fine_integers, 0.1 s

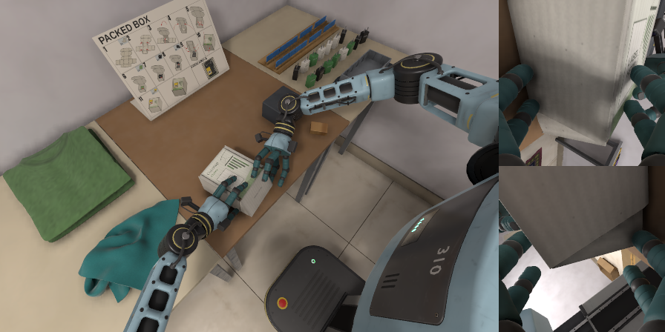R 419 -62 64, -33 83 -44, -22 -52 -82, 84, tips 19 -50 131, 19 51 130, -19 49 131, -19 -49 131. L 455 44 57, 15 -84 -53, 9 -52 85, 83, tips 19 49 131, 19 -50 131, -19 -50 131, -19 49 131. Base. Camera 242 188 654, 36 -36 -86, -73 -68 -2
41857,-6161,6412,-20650,340,4954,8438,1884,-4963,13103,1857,5095,13032,-1857,4879,13131,-1857,-4874,13085,45527,4425,5655,21228,1878,1015,8279,1855,4918,13098,1857,-4982,13076,-1857,-4980,13105,-1857,4934,13139,0,0,0

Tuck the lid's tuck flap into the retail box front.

41677,-5252,6081,-20603,341,4977,7210,1889,-4951,13106,1857,4883,13171,-1857,4904,13052,-1857,-4913,13080,45548,3731,5272,21206,1914,982,8110,1881,4774,13137,1857,-4837,13123,-1857,-4925,13052,-1857,4885,13047,2,-2,0
